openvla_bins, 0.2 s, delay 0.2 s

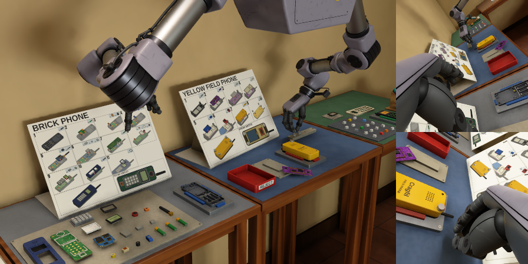R 380 -13 1923, 4 93 35, -93 16 -32, 5, tips 14 35 124, 21 55 125, 5 57 125, -12 43 56, -28 40 51. L -162 -40 1423, 17 87 46, -64 45 -63, 96, tips 15 12 123, 26 -105 124, 5 -106 125, -16 -106 122, -40 -102 103. Base. Camera 767, -3 -93 -36

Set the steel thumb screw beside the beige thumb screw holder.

137 122 143 130 198 155 0 128 128 128 128 128 128 128 128 128 128 128 128 128 128 128 128 128 128 128 128 128 255 128 128 128 128 128 128 128 128 128 128 128 128 128 128 128 128 128 128
